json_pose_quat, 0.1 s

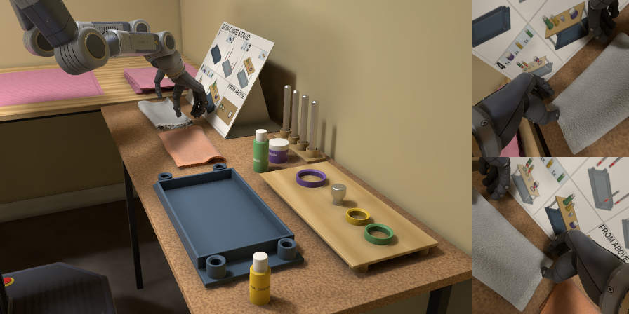R 547 46 38, -14 -3 -99, 96 24 -14, 36, tips 15 21 124, 21 72 125, 4 71 126, -13 72 122, -27 74 109. L 538 241 38, -14 2 -99, -98 17 14, 36, tips 15 -21 125, 21 -72 125, 4 -72 125, -13 -72 122, -28 -74 109. Base. Camera 166 -1312 521, 34 85 -41, 93 -37 -1
{"right": {"position": [0.547, 0.046, 0.038], "rotation": [0.045, -0.616, -0.785, 0.055], "gripper": 0.036, "thumb": [0.015, 0.021, 0.124], "index": [0.021, 0.072, 0.125], "middle": [0.004, 0.071, 0.126], "ring": [-0.013, 0.072, 0.122], "little": [-0.027, 0.074, 0.109]}, "left": {"position": [0.538, 0.241, 0.038], "rotation": [0.046, 0.642, -0.764, -0.052], "gripper": 0.036, "thumb": [0.015, -0.021, 0.125], "index": [0.021, -0.072, 0.125], "middle": [0.004, -0.072, 0.125], "ring": [-0.013, -0.072, 0.122], "little": [-0.028, -0.074, 0.109]}, "base": [0.000, 0.000, 0.000]}

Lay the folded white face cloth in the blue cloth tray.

{"right": {"position": [0.547, 0.047, 0.022], "rotation": [0.043, -0.614, -0.786, 0.054], "gripper": 0.031, "thumb": [0.016, 0.027, 0.123], "index": [0.021, 0.068, 0.124], "middle": [0.004, 0.069, 0.125]}, "left": {"position": [0.539, 0.242, 0.021], "rotation": [0.044, 0.642, -0.764, -0.053], "gripper": 0.034, "thumb": [0.015, -0.022, 0.125], "index": [0.021, -0.071, 0.125]}}
